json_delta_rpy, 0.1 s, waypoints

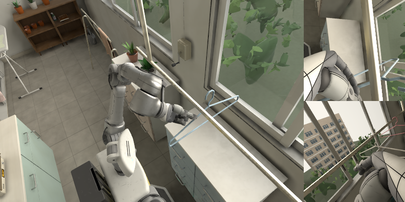R 227 -501 1498, 81 36 -47, 43 -90 6, 104, tips 9 -10 133, 25 112 135, 7 113 135, -11 113 131. L 386 -111 1443, 67 -68 -30, -18 -54 82, 0, tips 18 -43 122, 19 -58 122, 7 -48 67, -11 -46 60. Camera 83 -463 2082, 25 62 -74, 85 -50 -14

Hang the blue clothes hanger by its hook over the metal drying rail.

{"right": {"position": {"x": 0.4, "y": 0.2, "z": 0.5}, "rotation": {"roll": -0.1, "pitch": -0.1, "yaw": 0.0}}, "left": {"position": {"x": -7.5, "y": 0.7, "z": 2.3}, "rotation": {"roll": 0.2, "pitch": -0.4, "yaw": -0.2}, "grip": 0.01, "thumb": {"thumb_x": 0.0, "thumb_y": -11.2, "thumb_z": -4.9}, "index": {"index_x": 2.3, "index_y": 11.0, "index_z": -6.9}, "middle": {"middle_x": -0.1, "middle_y": -0.3, "middle_z": 0.1}, "ring": {"ring_x": 0.1, "ring_y": -0.4, "ring_z": -0.7}}}
